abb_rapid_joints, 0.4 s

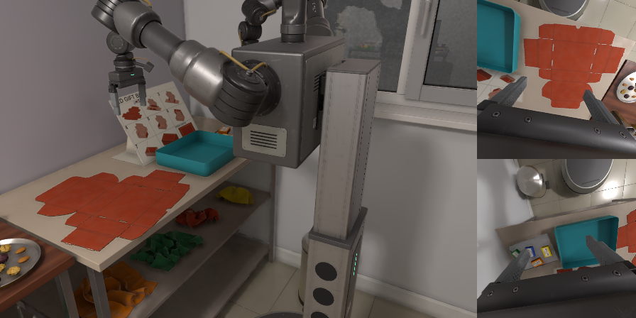R joints -20 131 19 126 -60 26 148, 390 -428 317, 0 0 -100, 0 100 0, 110. L joints 118 -1 -116 70 -75 35 159, 588 56 316, 0 0 -100, 0 100 0, 110. Torso joints 819. Base. Camera -303 934 649, 44 -80 -40, -88 -48 -1
T_ROB_R: MoveAbsJ [-20.4,131.4,19.0,126.2,-60.1,26.1,147.8], vmax, fine, tool0;
T_ROB_R: g_MoveTo 110.0;
T_ROB_L: MoveAbsJ [118.1,-0.6,-116.3,70.5,-74.8,35.2,159.3], vmax, fine, tool0;
T_ROB_L: g_MoveTo 110.0;
Set_torso [818.7];
Set_base [0.0,0.0,0.0];

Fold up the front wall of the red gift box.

T_ROB_R: MoveAbsJ [-20.2,131.1,18.8,126.4,-60.2,26.0,147.8], vmax, fine, tool0;
T_ROB_L: MoveAbsJ [118.1,-0.7,-116.2,70.5,-74.8,35.2,159.4], vmax, fine, tool0;
Set_base [0.0,0.0,9.4];
